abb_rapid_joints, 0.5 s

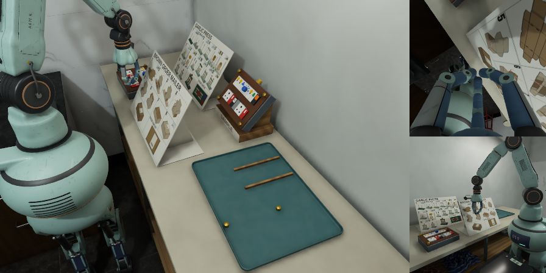R joints 52 16 124 7 38 86, 242 -307 186, 1 0 -100, -81 -59 -1, 7, tips 0 -11 146, 9 6 146, -10 6 146. Torso joints 317. Base. Camera -887 -254 792, 73 -25 -64, -32 -95 0
MoveAbsJ [52.2,15.7,124.0,7.0,37.5,86.4], vmax, fine, tool0;
g_MoveTo 6.8;
Set_thumb [0.0,-11.3,146.4];
Set_index [9.4,5.8,146.4];
Set_middle [-10.2,6.2,146.2];
Set_torso [316.8];
Set_base [0.0,0.0,0.0];

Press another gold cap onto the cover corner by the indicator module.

MoveAbsJ [73.9,9.1,132.6,7.2,37.6,65.7], vmax, fine, tool0;
g_MoveTo 7.3;
Set_thumb [0.0,-11.9,146.3];
Set_index [9.1,5.3,146.1];
Set_middle [-10.0,6.0,146.1];
